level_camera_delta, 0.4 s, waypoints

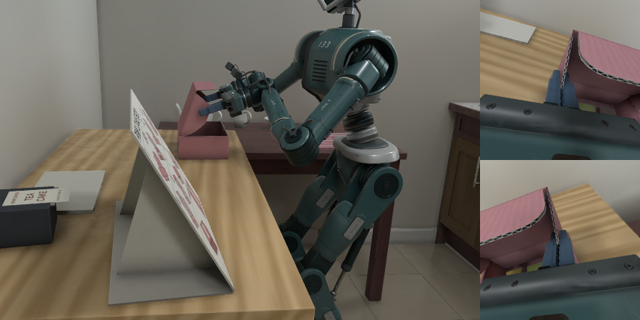R -127 255 1591, -94 34 -3, -2 4 100, 2. L -106 255 1386, -93 33 -17, -18 -2 98, 2. Base. Camera 405, 1 28 96, 100 -3 0

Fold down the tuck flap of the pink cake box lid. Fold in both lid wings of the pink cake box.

R519529504501497537498 L521530500494504536498 B500500500
